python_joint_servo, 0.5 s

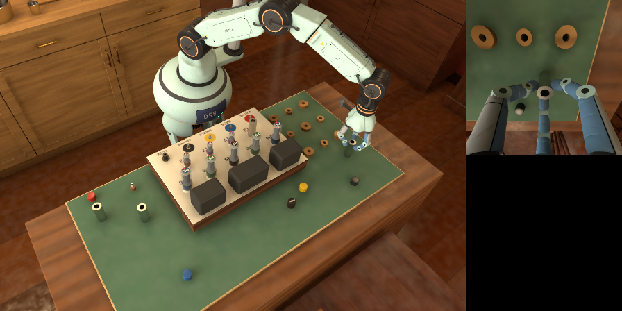R joints -23 44 65 -4 64 -35, 564 246 77, -1 0 -100, 50 87 -1, 26, tips 0 -20 147, 19 11 147, -18 10 147. Torso joints 269. Base. Camera 1014 -583 999, -52 38 -77, 57 82 3
arm.servo_j([-0.406, 0.762, 1.137, -0.064, 1.116, -0.617])
arm.gripper.move(0.026)
arm.move_thumb(0.000, -0.020, 0.147)
arm.move_index(0.019, 0.011, 0.147)
arm.move_middle(-0.018, 0.010, 0.147)
torso.move(0.269)
base.move(0.000, 0.000, 0.000)

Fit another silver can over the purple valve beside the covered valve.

arm.servo_j([-0.405, 0.771, 1.140, -0.064, 1.104, -0.617])
arm.gripper.move(0.025)
arm.move_thumb(0.000, 0.016, 0.123)
arm.move_index(-0.022, -0.013, 0.109)
arm.move_middle(0.023, -0.014, 0.109)
